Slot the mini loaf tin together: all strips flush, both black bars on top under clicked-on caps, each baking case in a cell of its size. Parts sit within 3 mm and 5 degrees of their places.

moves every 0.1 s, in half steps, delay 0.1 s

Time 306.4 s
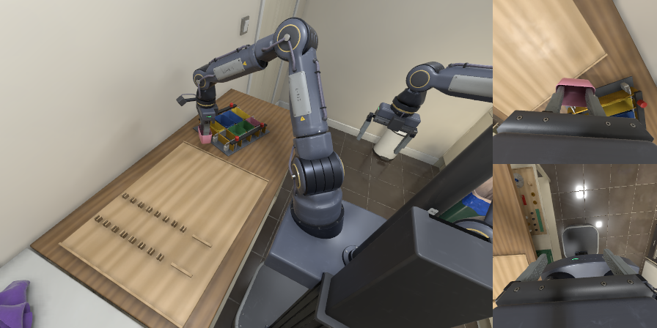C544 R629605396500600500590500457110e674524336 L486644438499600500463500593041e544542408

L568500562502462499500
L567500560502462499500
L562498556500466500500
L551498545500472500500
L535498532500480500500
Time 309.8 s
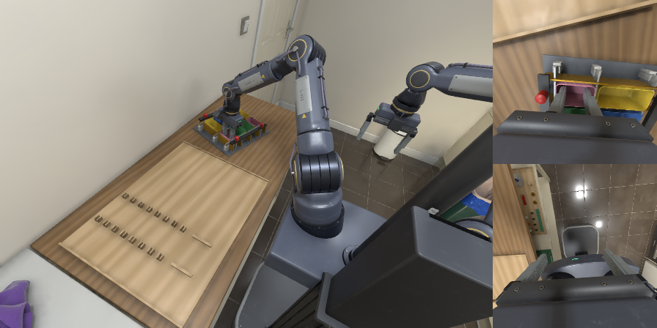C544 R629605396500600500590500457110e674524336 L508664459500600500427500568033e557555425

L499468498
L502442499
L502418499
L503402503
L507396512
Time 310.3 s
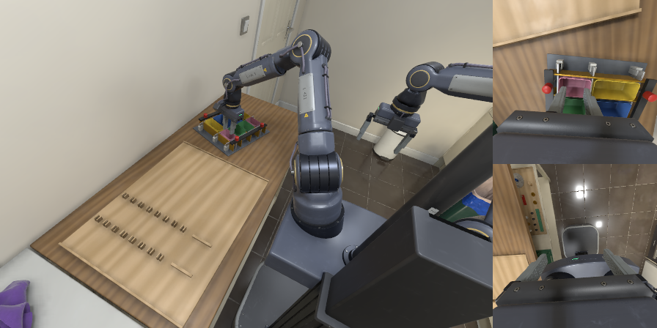C544 R629605396500600500590500457110e674524336 L508653460500600500427500568033e558549420

L511402528
L514408544
L521422563
L526438576500500500540
L529460583500500500540
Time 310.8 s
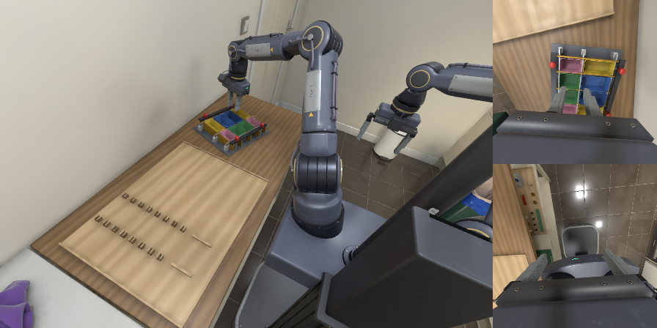C544 R629605396500600500590500457110e674524336 L511629469500600500427500568033e562543415

L528476581500500500540
L520490559500500500540
L514496537502500499540
L506498515502500499540
L503498503502500499529
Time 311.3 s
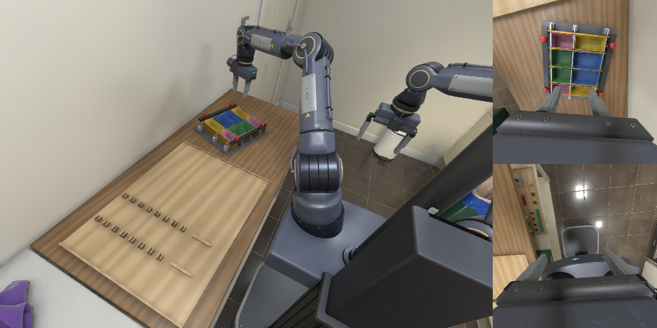C544 R629605396500600500590500457110e674524336 L516623487500600500427500568061e561552424

L501498497
hold
hold
hold
hold
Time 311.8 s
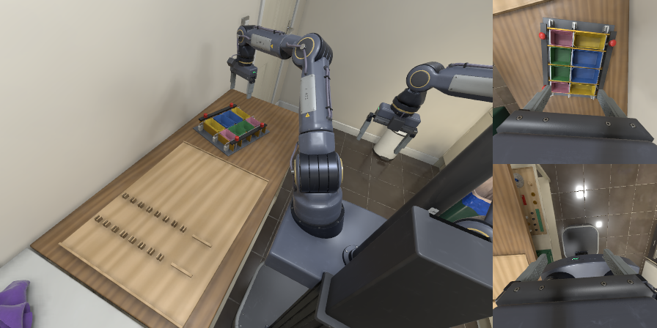C544 R629605396500600500590500457110e674524336 L517623488500600500427500568090e561553424

hold
hold
hold
hold
hold
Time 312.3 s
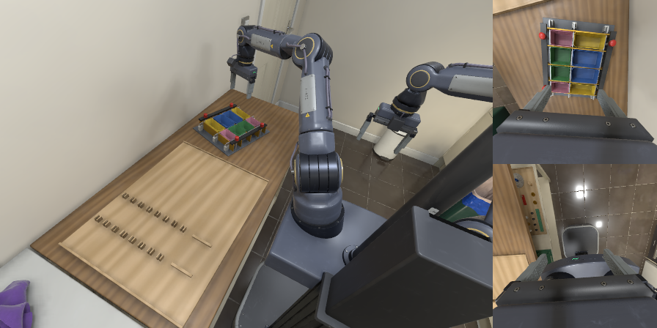C544 R629605396500600500590500457110e674524336 L517623488500600500427500568090e561553424

hold
hold
hold
hold
hold
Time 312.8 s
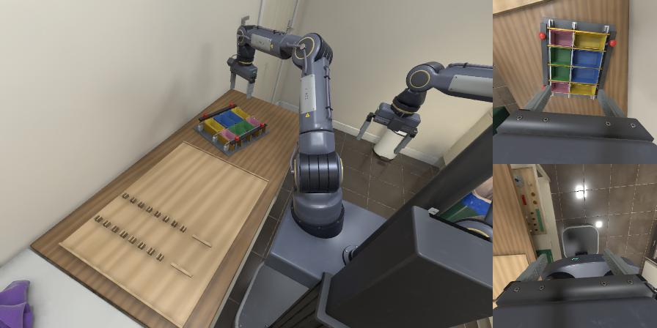C544 R629605396500600500590500457110e674524336 L517623488500600500427500568090e561553424

done
